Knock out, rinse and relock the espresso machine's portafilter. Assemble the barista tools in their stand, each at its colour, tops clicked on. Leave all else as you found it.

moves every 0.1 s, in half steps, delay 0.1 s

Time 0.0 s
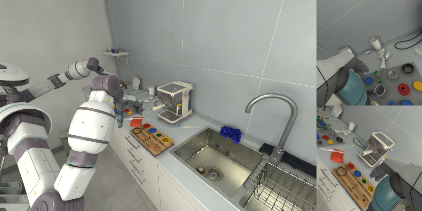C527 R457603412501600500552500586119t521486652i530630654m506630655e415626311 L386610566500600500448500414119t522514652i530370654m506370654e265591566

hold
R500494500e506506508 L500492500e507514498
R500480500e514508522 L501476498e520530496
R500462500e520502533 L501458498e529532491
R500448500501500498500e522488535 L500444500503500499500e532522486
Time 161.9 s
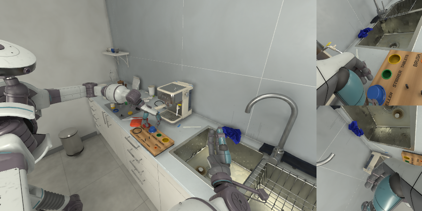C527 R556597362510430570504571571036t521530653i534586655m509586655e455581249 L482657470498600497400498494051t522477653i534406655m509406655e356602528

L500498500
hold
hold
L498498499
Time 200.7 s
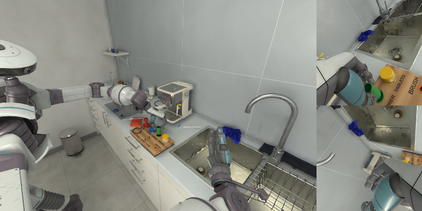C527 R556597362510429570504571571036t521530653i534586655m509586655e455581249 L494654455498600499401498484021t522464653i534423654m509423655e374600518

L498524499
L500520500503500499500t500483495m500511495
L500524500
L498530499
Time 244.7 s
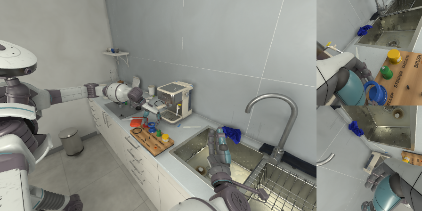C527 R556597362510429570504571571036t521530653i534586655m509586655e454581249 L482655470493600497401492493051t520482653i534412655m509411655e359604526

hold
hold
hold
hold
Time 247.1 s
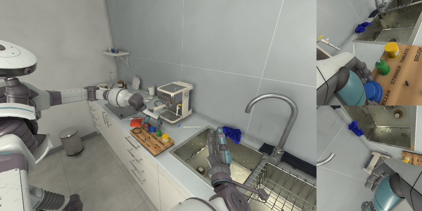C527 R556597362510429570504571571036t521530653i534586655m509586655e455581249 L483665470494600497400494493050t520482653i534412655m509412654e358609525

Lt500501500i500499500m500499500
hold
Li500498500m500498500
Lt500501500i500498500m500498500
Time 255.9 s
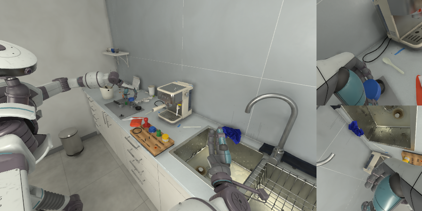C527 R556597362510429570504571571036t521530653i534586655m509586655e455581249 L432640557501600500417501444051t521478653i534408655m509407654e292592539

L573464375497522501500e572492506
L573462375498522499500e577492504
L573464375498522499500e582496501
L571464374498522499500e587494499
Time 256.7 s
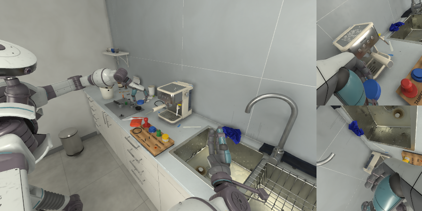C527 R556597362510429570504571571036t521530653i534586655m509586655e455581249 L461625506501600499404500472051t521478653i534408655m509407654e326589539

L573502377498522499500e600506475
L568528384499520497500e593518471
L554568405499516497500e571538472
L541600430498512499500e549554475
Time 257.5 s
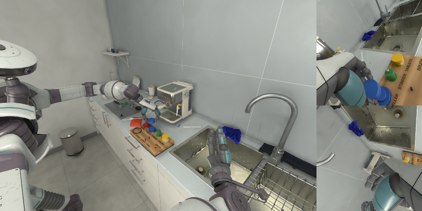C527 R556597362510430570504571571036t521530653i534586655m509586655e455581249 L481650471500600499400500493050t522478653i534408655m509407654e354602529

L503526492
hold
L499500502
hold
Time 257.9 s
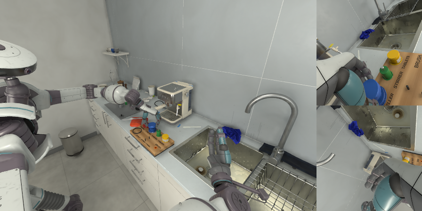C527 R556597362510429570504571571036t521530653i534586655m509586655e455581249 L482656470501600499400501493050t522478653i534408655m509407654e355606527

hold
hold
hold
hold
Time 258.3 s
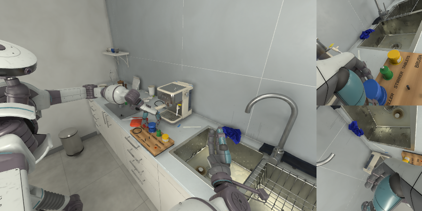C527 R556597362510429570504571571036t521530653i534586655m509586655e455581249 L482656470501600498400501493050t522478653i534408655m509407654e355606528

hold
hold
L500510500501502503500
L500518500
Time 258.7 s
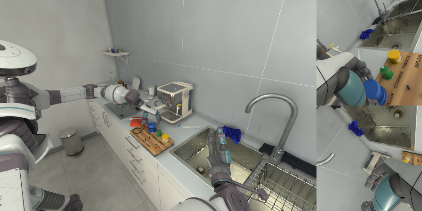C527 R556597362510429570504571571036t521530653i534586655m509586655e455581249 L482656470501600498400501493050t522478653i534408655m509407654e355606528

L501522498
L502518501502500501500
L502516501
L500512500
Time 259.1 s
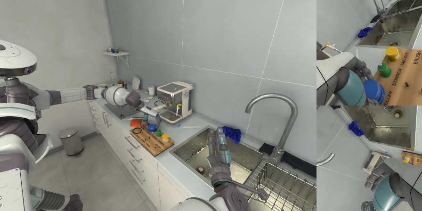C527 R556597362510430570504571571036t521530653i534586655m509586655e455581249 L482660470500600500400499494050t522478653i534408655m509407654e356608527

L500508500
hold
hold
hold
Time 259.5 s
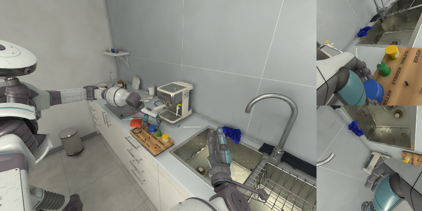C527 R556597362510429570504571571036t521530653i534586655m509586655e455581249 L482661470499600500400499494050t522478653i534408655m509408654e356609527

L500502500t502472494i498514498m500512497
L500506500t503458487i498521495m500519494
L500510500t504453484i497524494m499522493
L500512500t505452484i497525494m499524493
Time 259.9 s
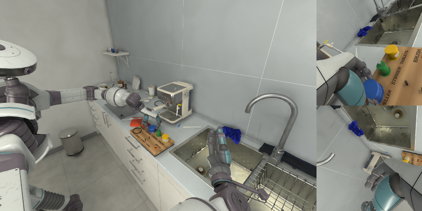C527 R556597362510429570504571571036t521530653i534586655m509586655e455581249 L482662470500600500400500494049t522477653i534408655m509407654e356609526

L500518500m499524492
L499526502i497526493
L499532502
L499538502
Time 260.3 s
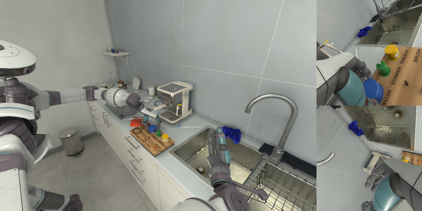C527 R555597362510429570504571571036t521530653i534586655m509586655e455581249 L482662470500600500400500494049t521477653i534408654m508408654e356610526

L499538502
L497532501
L497516501e499498502
L497502501e501490503
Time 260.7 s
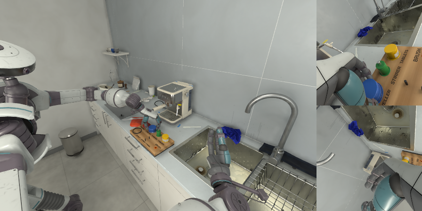C527 R555597362510429570504571571036t521530653i534586655m509586655e455581249 L482663470501600500400501494049t522478653i533409654m508409653e355611526

L497494501
L497488501
L500488500
L500490500
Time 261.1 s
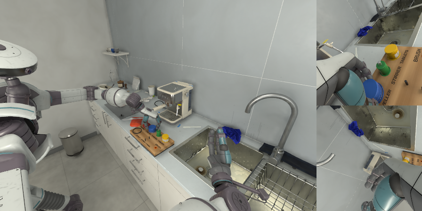C527 R556597362510430570504571571036t521530653i534586655m509586655e455581249 L482662470500600500400500494049t522478653i533409654m508408654e355609527

hold
hold
hold
L498504499t503462490i498518496m500518495
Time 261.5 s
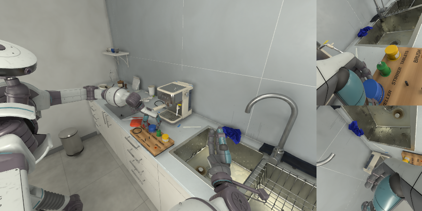C527 R556597362510429570504571571036t521530653i534586655m509586655e454581249 L482662470500600500400500494049t522478653i533409654m508409654e356609527

L498508499t501487498i499506499m500506499
L498508499t500501500i500499500m500501500
Lm500500499
Lm500500499
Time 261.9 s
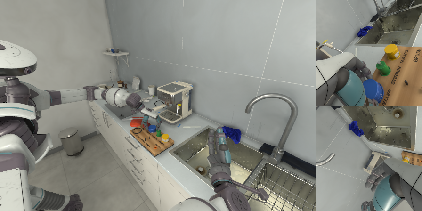C527 R556597362510429570504571571036t521530653i534586655m509586655e455581249 L482663470500600500400500494053t522480653i534407654m508407655e355609526

Lt500500499i500499500m500499500
Lt500502500i500498500m500498500
L500500500t500507500i500493500m500493500
L500492500t500508500i500489500m501489500
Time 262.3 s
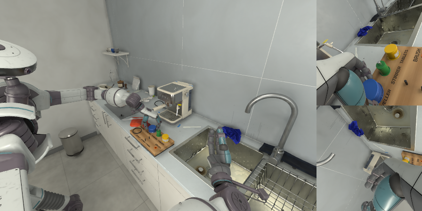C527 R556597362510429570504571571036t521530653i534586655m509586655e455581249 L482663470500600500400500494056t522482653i534405654m508405654e355609526

L500482500i500490500m501490500
L500468500i500496500m501495500
L500462500t500501500m500500501
L500470500t500499500i500501500m500502500
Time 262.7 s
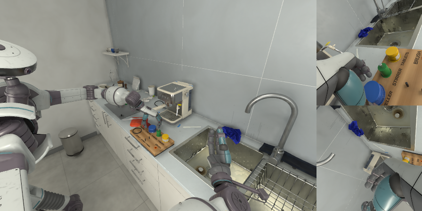C527 R556597362510429570504571571036t521530653i534586655m509586655e455581249 L482658470500600500400500494074t522489653i534395654m509395654e356608527

Li500501500
hold
hold
hold
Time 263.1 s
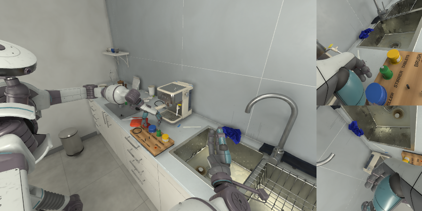C527 R556597362510429570504571571036t521530653i534586655m509586655e455581249 L482656470500600500400500494071t522488653i534396654m509397654e356606527

hold
hold
L500496500
L499476504500498500500t500496500i500504500m500504500e498482506
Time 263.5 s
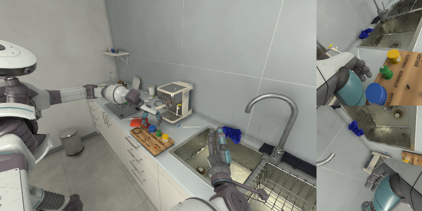C527 R556597362510429570504571571036t521530653i534586655m509586655e455581249 L482656470500600500400500494071t522488653i534396654m509397654e356606527

L494446511500494500500t500492500i500508500m500507500e497466509
L485406524500488500500t500490500i500510500m500510500e490448516
L476380538500482500500t500495500i500506500m500506500e483438519
L465378558500474500500t500490499i499505499m500505499e471436524
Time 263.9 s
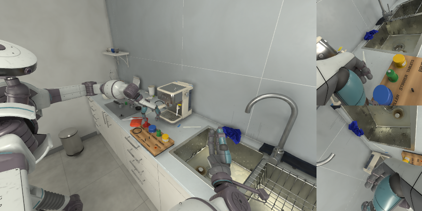C527 R556597362510429570504571571036t521530653i534586655m509586655e455581249 L480642473500600500401500488055t522480653i534405655m509405654e355600529

L455398573499466502500t500501500i500501500m500501500e460446524
L443434597499456502500t500499500i500504500m500503500e445462523
L435462615499446502500t500499500i500500501m500500501e430474524
L429498626500442500500t501480497i499509499m500509498e424492522
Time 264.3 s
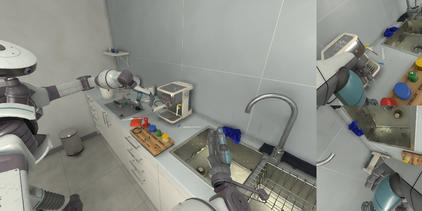C527 R556597362510429570504571571036t521530653i534586655m509586655e454581249 L470624490500600499407500462049t522477653i534408654m509408654e347589534

L427526625502440501500t499500500i500501500m500501500e426506519
L427542625501440503500t500500501i500502500m500501500e431512514
L429542624501442503500t499508501i501497500m500497501e435510511
L429548624501442503500e440514509
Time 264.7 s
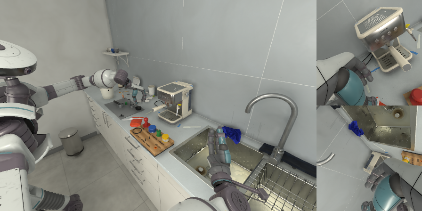C527 R556597362510429570504571571036t521530653i534586655m509586655e455581249 L455628515500600499431499428041t521472653i533411654m509411654e331589538

L427548623501442503500t500502500i500499500e445514506
L427548625501442503500e450514504
L429546626502442501500e457514502
L429548624502440501500e464514500
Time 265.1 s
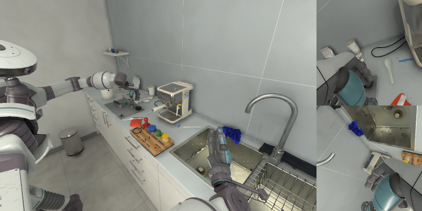C527 R556597362510429570504571571036t521530653i534586655m509586655e455581249 L441637540500600499465499406044t521475653i533410654m509410654e319592539

L429548626501440503500e470514500
L427548625501442503500e477512498
L427550623501442503500e484516499
L429546624504442501500e492514497
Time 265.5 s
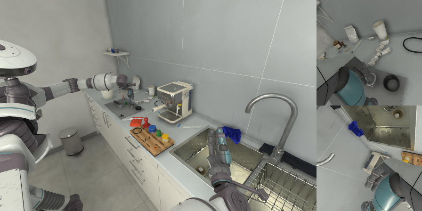C527 R556597362510430570504571571036t521530653i534586655m509586655e455581249 L426646565500600498506498400045t521475653i533410654m509410654e312595539

L427550625503442503500e501516498
L429548626502442501500e507514498
L431548620502442501500e516516497
L446542595502454501500e520514496
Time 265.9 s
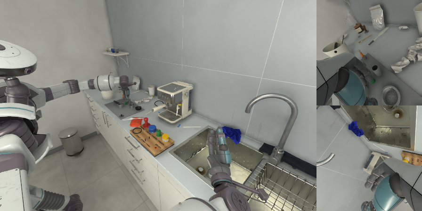C527 R556597362511430570504571571036t521530653i534586655m509586655e455581249 L412655591500600499545499411045t521475653i533410654m509410654e312597539

L460538566501468503500e520512496
L479530537503482503500
L490518518504492501500
L499508504
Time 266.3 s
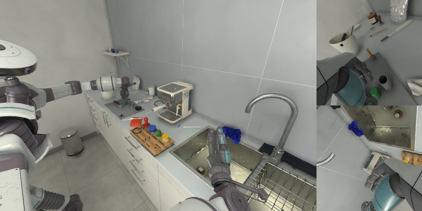C527 R556597362510430570504571571036t521530653i534586655m509586655e455581249 L405662603500600499563500422045t521475653i533410654m509410654e315600538

hold
hold
hold
L500514500t500498500i500501500m500501500
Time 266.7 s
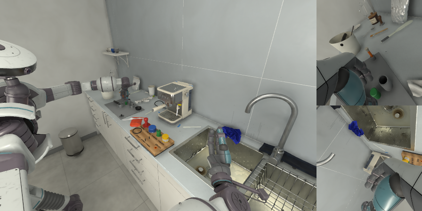C527 R556597362510429570504571571036t521530653i534586655m509586655e455581249 L404662603500600500563500422045t521475653i533410654m509410654e315600538

L500526500t500495500i500504500m500504500
L500534500
L500530500t500496500i500504500m500504500
L499526502t500496500i500504500m500504500
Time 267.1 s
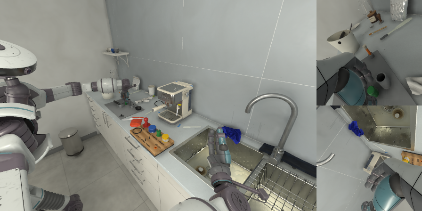C527 R556597362510430570504571571036t521530653i534586655m509586655e455581249 L404667603500600500563500422037t521470653i533413654m509413654e316602538

L499518502i500504500m500504500
L500510500t500497500i500504500m500504500
Lt500496500i500504500m500504500
Li500504500m500504500
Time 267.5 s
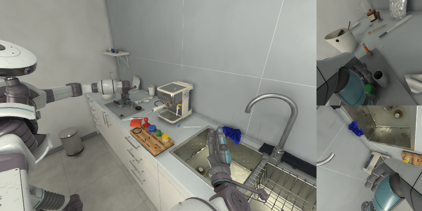C527 R556597362510429570504571571036t521530653i534586655m509586655e455581249 L404670603500600500563500422028t522467653i533418654m509418654e316604538

Lt500496500i500504500m500504500
Lt500496500i500504500m500504500
Lt500496500i500504500m500504500
Lt500496500i500505500m500504500
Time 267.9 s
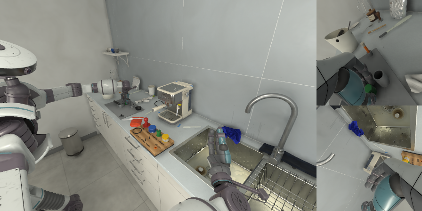C527 R556597362510429570504571571036t521530653i534586655m509586655e455581249 L404670603500600500563500422019t522462653i533423655m509423654e316604538

Lt500498499i500501499m500501499
L501494496t501491497i499503498m500503498
L514468477500510500500t501485495i499505498m500505497
L530438451500520500500t501484495i499507498m500506497e487474506
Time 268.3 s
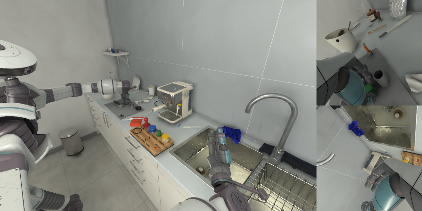C527 R556597362510430570504571571036t521530653i534586655m509586655e455581249 L405670603500600500562500422017t522461653i533424654m509424654e316604538

L551428416500534500500t501486496e485470507
L563438393498544499500m499507498e490476505
L571452381497550501500e497486503
L576452380497552501500e506484502
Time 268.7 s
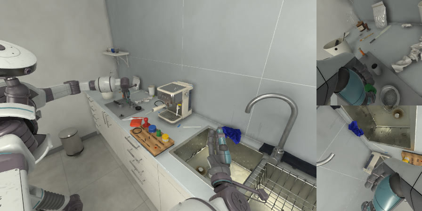C527 R556597362510429570504571571036t521530653i534586655m509586655e455581249 L415657585500600500540500408016t522460652i534424654m509424654e313599539

L574456378497552501500e515488501
L574452378498552499500e521486501
L574452378498552499500e527486501
L574456378498552499500e534488499
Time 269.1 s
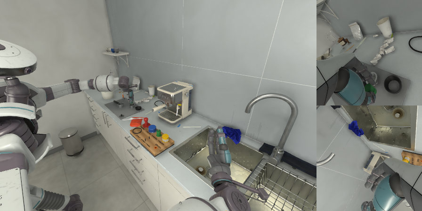C527 R556597362510429570504571571036t521530653i534586655m509586655e455581249 L430647560499600500505500400015t522460652i534424654m508424654e315596539

L576452378498552499500e541486497
L574452378498552499500e546486497
L574456378498552499500e553486495
L574454378498552499500e558486493
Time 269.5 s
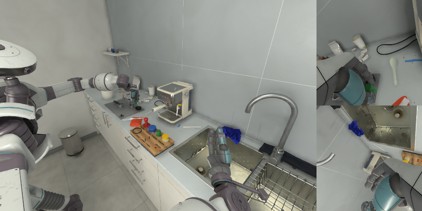C527 R556597362510430570504571571036t521530653i534586655m509586655e455581249 L445638535499600501469500405015t522460652i534424654m508424654e324593539

L576452378498552499500e565484491
L574454378498552499500e568484488
L574454378498552499500e571484485
L574452378498552499500e572482481
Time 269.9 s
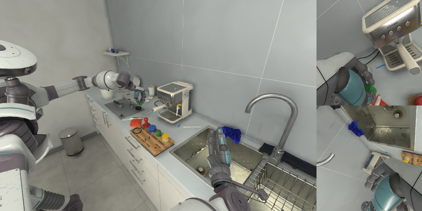C527 R556597362510429570504571571036t521530653i534586655m509586655e455581249 L459629511499600501437500423015t522460652i534424654m508424654e336590537

L576458378498552499500e578484476
L576468378498550499500e579488473
L576498380498550499500e576506469
L572534385498550499500e571524467
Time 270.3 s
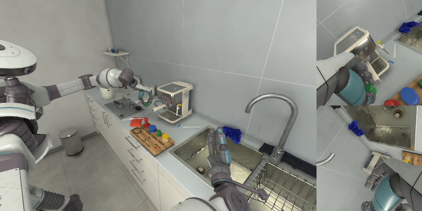C527 R556597362510429570504571571036t521530653i534586655m509586655e455581249 L474621486499600501413499450015t522460652i534424654m508424654e352587532

L567572394498546499500e562542467
L561588403496542499500e557552465
L554594411496538499500e549554464
L548586423499532497500e542550466
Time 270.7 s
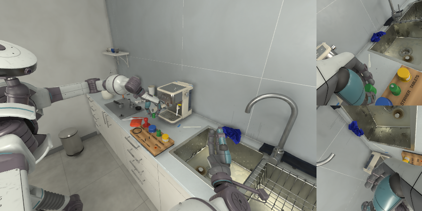C527 R556597362510429570504571571036t521530653i534586655m509586655e455581249 L487635464498600500402498480015t522460652i534424654m508424654e366593525

L531564447499522497500e528536476
L517538474
L506516494499504497500
hold
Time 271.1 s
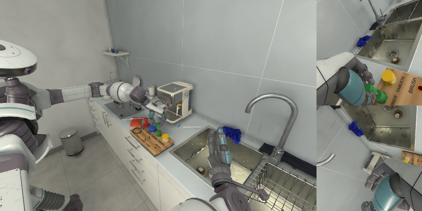C527 R556597362510429570504571571036t521530653i534586655m509586655e455581249 L493646455499600500400499493015t522460652i534424654m508424654e373600519

hold
hold
L500502500
L500510500500498500500
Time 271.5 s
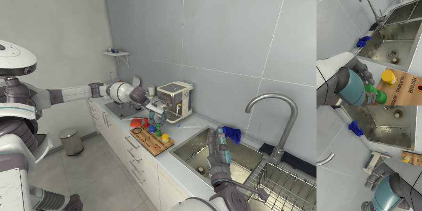C527 R556597362510429570504571571036t521530653i534586655m509586655e455581249 L493646455500600500400500494015t522460652i534424654m508424654e373601519

L500518500501498498500
L499522502
L499518502
L500518500
